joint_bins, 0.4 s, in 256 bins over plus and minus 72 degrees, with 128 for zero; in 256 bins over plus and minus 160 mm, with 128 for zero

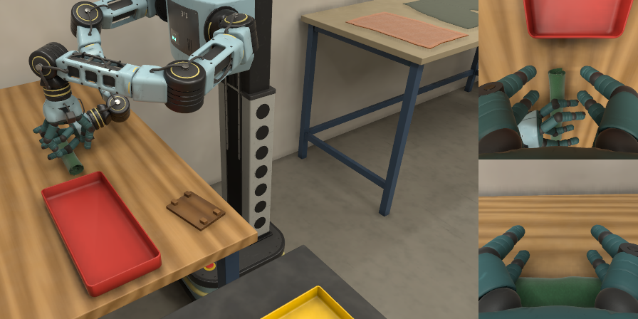R joints 89 -3 -129 89 11 -85 -142, 577 35 47, 98 -2 -21, -2 -100 0, 80, tips 19 -48 131, 19 48 131, -19 48 131, -19 -49 131. L joints 80 36 -73 84 81 -100 -134, 537 181 101, 0 0 -100, 100 0 0, 53, tips 19 35 131, 19 -34 131, -19 -34 131, -19 35 131. Torso joints 679. Base. Camera 706 1212 685, -46 -70 -55, -84 55 0

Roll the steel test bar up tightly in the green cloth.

125 125 128 108 128 144 125 184 128 128 128 128 128 128 128 128 128 128 129 128 128 128 128 128 128 128 128 120 128 128 128 128 128 128 128 128 128 128 128 128 128 128 128 128
